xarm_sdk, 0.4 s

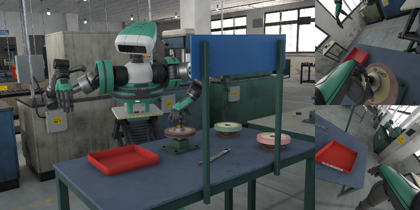R 374 -417 232, 0 1 -100, 100 1 0, 96, tips 15 -12 123, 21 106 124, 4 106 125, -13 107 122, -28 104 102. L 502 75 124, 0 1 -100, 21 98 1, 6, tips 18 -31 107, 18 -61 108, 6 -44 65, -10 -41 58, -21 -40 53. Base. Camera 1863 -480 475, -94 31 -17, 32 95 -4
right.set_servo_cartesian([373.5, -417.0, 231.8, 179.7, -0.7, 90.4])
right.set_gripper_position(850)
right.move_thumb(15.0, -12.0, 123.1)
right.move_index(21.1, 105.6, 124.2)
right.move_middle(3.9, 106.3, 125.3)
right.move_ring(-12.5, 106.7, 121.6)
right.move_little(-28.1, 104.4, 102.2)
left.set_servo_cartesian([502.0, 74.7, 123.5, 179.4, -0.3, 168.1])
left.set_gripper_position(53)
left.move_thumb(17.8, -31.2, 106.6)
left.move_index(18.0, -60.9, 107.7)
left.move_middle(6.4, -43.6, 65.4)
left.move_ring(-9.7, -40.7, 58.1)
left.move_little(-21.4, -40.2, 52.8)
base.move(0.0, 0.0, 0.0)

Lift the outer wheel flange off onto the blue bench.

right.set_servo_cartesian([373.2, -417.4, 231.7, 179.7, -0.7, 90.4])
left.set_servo_cartesian([500.1, 74.6, 125.7, 180.0, 0.0, 209.4])
left.set_gripper_position(0)
left.move_thumb(18.5, -36.6, 103.3)
left.move_index(19.0, -53.3, 104.1)
left.move_middle(6.4, -44.6, 62.8)
left.move_ring(-9.7, -41.5, 56.9)
left.move_little(-21.4, -40.9, 51.1)
base.move(-0.1, -0.1, 0.0)
